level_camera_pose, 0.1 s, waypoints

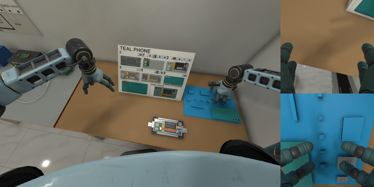R 452 611 344, -1 100 -1, 17 1 99, 39, tips 19 -28 112, 19 28 112, -19 27 112, -19 -28 112. L -206 477 319, 0 100 0, 99 0 11, 112, tips 19 66 131, 19 -66 131, -19 -66 131, -19 66 131. Base. Camera 666, 0 86 51, 100 0 0
R613653336499600499517501599039t500500500i500500500m500500500r500500500 L448619330500600500599500511112t500500500i500500500m500500500r500500500 B500500500

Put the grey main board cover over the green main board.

R631658346499600499515501599039t500499500
